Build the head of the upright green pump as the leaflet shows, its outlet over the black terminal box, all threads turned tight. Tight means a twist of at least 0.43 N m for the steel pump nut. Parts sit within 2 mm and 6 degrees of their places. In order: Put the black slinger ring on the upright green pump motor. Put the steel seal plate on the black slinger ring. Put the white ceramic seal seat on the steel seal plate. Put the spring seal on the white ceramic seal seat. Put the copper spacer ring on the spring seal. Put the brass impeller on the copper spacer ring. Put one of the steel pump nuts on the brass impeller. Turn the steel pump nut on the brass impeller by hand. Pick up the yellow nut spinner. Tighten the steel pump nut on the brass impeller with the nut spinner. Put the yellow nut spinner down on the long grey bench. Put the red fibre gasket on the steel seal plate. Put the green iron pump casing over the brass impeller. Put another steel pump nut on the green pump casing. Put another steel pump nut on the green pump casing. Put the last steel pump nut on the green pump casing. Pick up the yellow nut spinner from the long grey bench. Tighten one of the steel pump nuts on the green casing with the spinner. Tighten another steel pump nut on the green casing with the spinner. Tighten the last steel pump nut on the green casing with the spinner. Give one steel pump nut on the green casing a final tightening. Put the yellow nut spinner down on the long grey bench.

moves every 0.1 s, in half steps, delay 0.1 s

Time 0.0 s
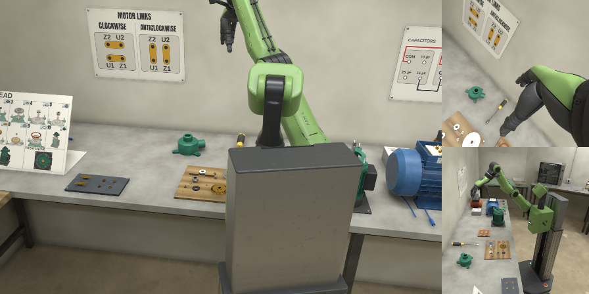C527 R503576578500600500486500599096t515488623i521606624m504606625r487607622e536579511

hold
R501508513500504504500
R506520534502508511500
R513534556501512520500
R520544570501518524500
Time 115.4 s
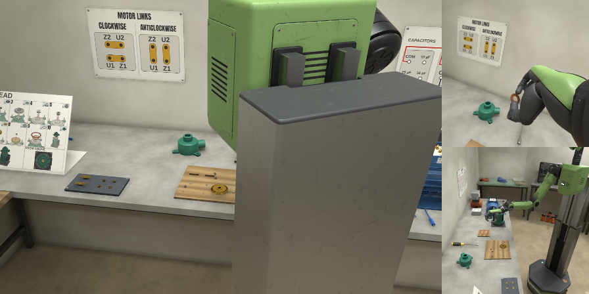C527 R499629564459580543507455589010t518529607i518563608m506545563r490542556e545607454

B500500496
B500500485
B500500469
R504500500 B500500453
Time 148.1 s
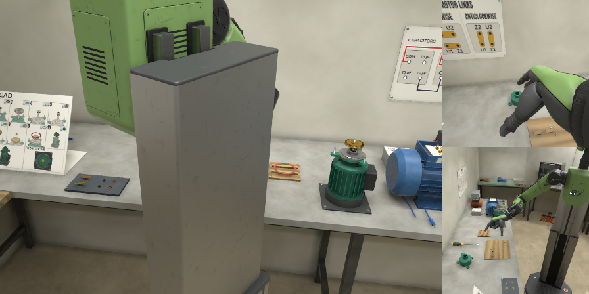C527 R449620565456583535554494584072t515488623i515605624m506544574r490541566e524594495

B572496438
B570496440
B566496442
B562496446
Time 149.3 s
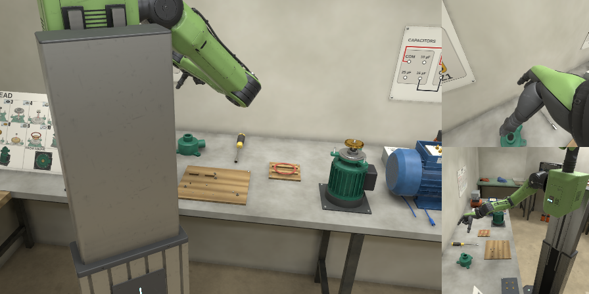C527 R470620611472583548581494558072t515488623i515605624m506544574r490541566e514594518

hold
hold
hold
hold
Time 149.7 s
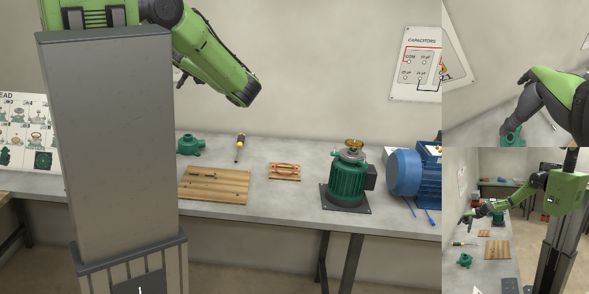C527 R470620610472583549581494558072t515488623i515605624m506544574r490541566e513594519

hold
hold
hold
R511520489493508502500t500512502i500488502
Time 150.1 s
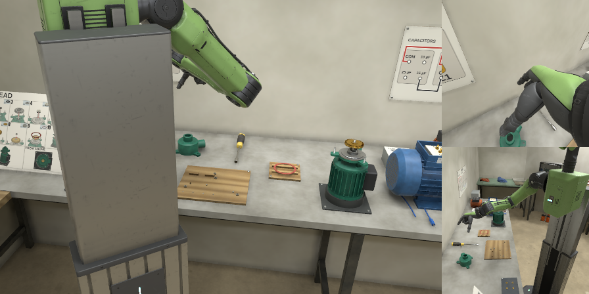C527 R471620611472583549581494558072t515488623i515605624m506544574r490541566e514594518

R521544480487516501500t500516501i500482498
R527560468481524504500t499515498i499485496
R530566462481526504500t500511492i500488486
R532568456480528503500t500512485i501489485
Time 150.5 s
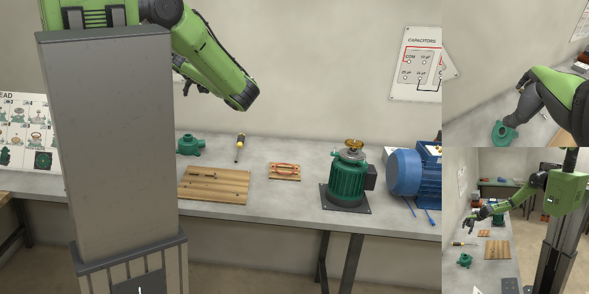C527 R475630606476587544588500547046t515504623i515587621m506544574r490541566e512596516

R529570451478528502500t501510486i502489489
R529568447478528500500t501511490i501490496
R526566444477528500500t501511495i501491499
R525562441477528498500
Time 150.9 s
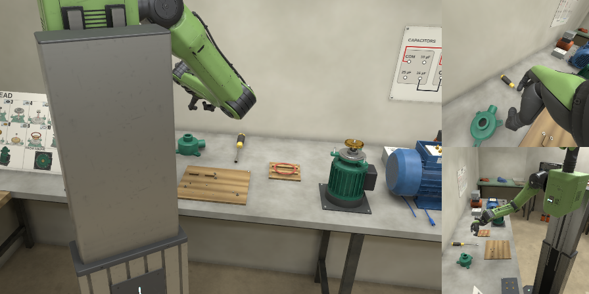C527 R483646593484593533596508526022t517520607i517571608m506544574r490541566e509602510

R524560438477528498500t501508500i501495500
R521558433477528498500t499498500i500498499
R520556431478528496500t500496500i500498500
R519552428478528496500t500501500
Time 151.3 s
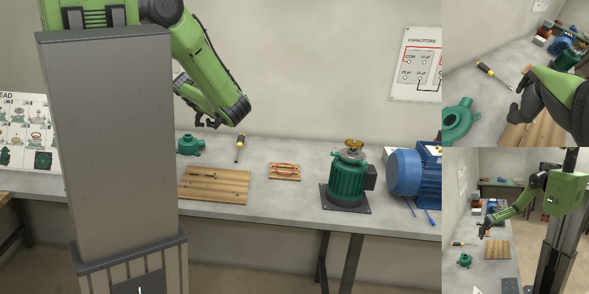C527 R488659579491598520600508504017t516523607i517566607m506544574r490541566e505605505

R515550427478528496500t501503500
R513550426479528494500t500504500i500499500
R511550427479528494500t500501499i500497499
R506552440482530495500t500505498i501494498m500500498r500500498
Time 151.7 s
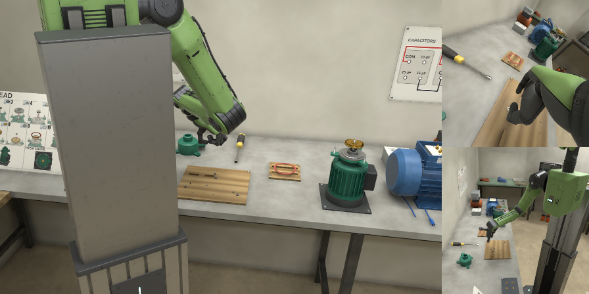C527 R491668565497600508599504486013t517526607i517566608m506544574r490541566e502608501

R503558458487530495500t500501500i500499500m500500501r500499500
R500558478493528497500t500504499i500497499m500500499r500500499
R497552492496522499500t500500501i499503501m500500501r500500501
R496530500500512500500
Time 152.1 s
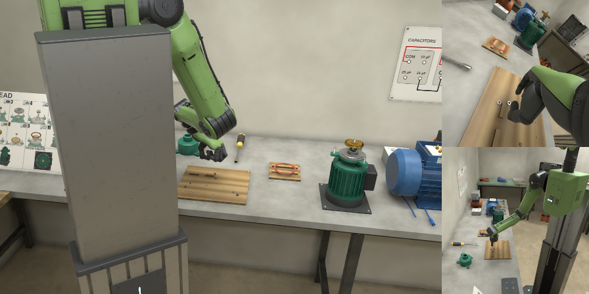C527 R491681557500600500593500464008t517530606i518562607m506543573r490540565e494612501

hold
R500500500i500501500
R500500500500500500500
hold
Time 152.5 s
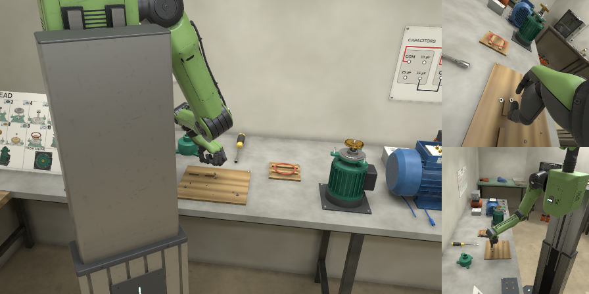C527 R491682557500600500593500462010t517529606i518565608m506543574r490540566e493612501

R501502503
R507520509500504500500
R513538518500508500500
R513546518500510500500
